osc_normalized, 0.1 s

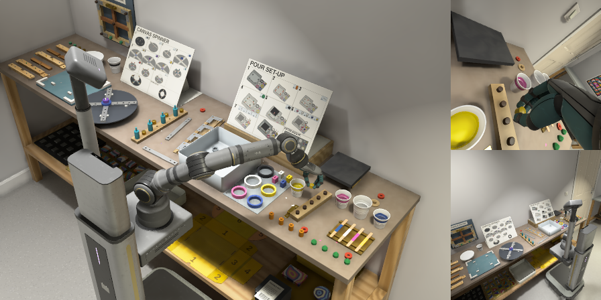R 450 -461 953, 0 0 -100, 50 -87 0, 8, tips 13 28 104, 20 48 105, 5 49 106. Base. Camera -867 -1185 2248, 60 52 -61, 65 -76 -1

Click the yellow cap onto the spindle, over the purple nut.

[0.000, 0.000, 0.000, 0.000, 0.000, 0.000, 1.00, 0.000, 0.000, 0.000, 0.000, 0.000, 0.000, 0.000, 0.000, 0.000, -0.005, 0.175, 0.001]
